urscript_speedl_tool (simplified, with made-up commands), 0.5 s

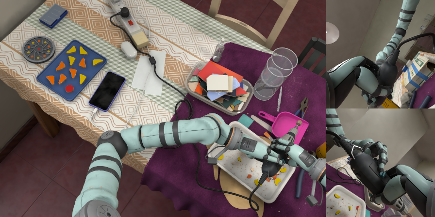R 389 972 344, -46 80 39, -53 -60 60, 29, tips 9 14 105, 18 57 107, 2 54 106. L 368 952 307, 75 64 -17, -56 74 37, 27, tips 13 -12 104, 13 -67 105, 5 -37 63. Base. Camera 1155, 6 90 44, 100 -7 0

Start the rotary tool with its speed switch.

right: speedl(in_tool([0.000, 0.000, 0.000, 0.00, 0.00, 0.00]), a=5)
right: rq_move(213)
right: set_thumb([0.000, 0.000, 0.000])
right: set_index([0.000, 0.000, 0.000])
right: set_middle([0.000, 0.000, 0.000])
left: speedl(in_tool([-0.007, 0.000, 0.004, 0.00, 0.00, 0.00]), a=5)
left: rq_move(171)
left: set_thumb([0.000, 0.000, 0.000])
left: set_index([-0.002, 0.001, 0.000])
left: set_middle([0.000, 0.000, 0.000])
set_base([0.000, 0.000, 0.000])
